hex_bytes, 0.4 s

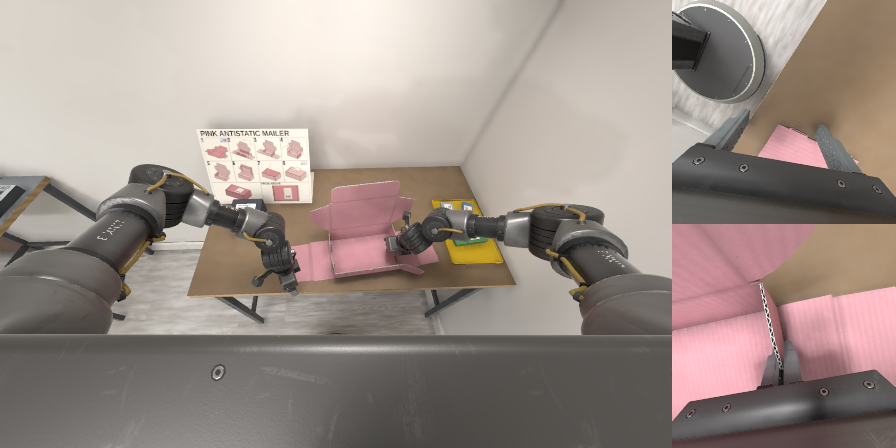R 221 761 399, -7 92 38, 99 0 17, 2. L -160 767 261, 0 100 0, -40 0 92, 92. Base. Head 0 57. Camera 779, 0 84 54, 100 0 0

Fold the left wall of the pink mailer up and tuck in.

800800800800800800FFF7D27F67B980080080028E800800800800800
